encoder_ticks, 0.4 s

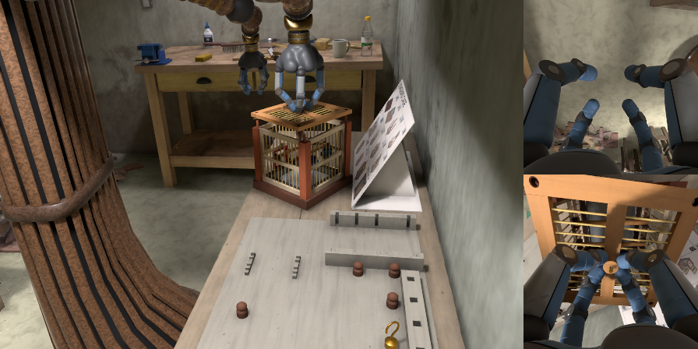R joints 7 86 -103 95 85 -77 86, 580 150 268, 0 0 -100, 100 6 0, 17, tips 0 -19 178, 18 8 178, 4 17 177, -16 -7 176. L joints 40 68 93 54 -73 -74 35, 366 939 105, 0 1 -100, 67 -74 -1, 60, tips 0 40 179, 39 0 179, 0 -40 179, -40 0 179. Torso joints 487. Camera 584 -1123 673, -9 89 -44, 100 7 -7
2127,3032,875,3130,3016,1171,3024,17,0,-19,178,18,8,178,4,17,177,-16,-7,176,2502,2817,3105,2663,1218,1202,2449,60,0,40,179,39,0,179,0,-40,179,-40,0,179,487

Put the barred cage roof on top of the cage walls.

2136,3023,877,3131,3013,1182,2948,2,0,-1,167,-8,-3,161,1,-7,162,7,3,162,2502,2816,3105,2663,1218,1202,2449,61,0,40,179,39,0,179,0,-40,179,-40,0,179,487
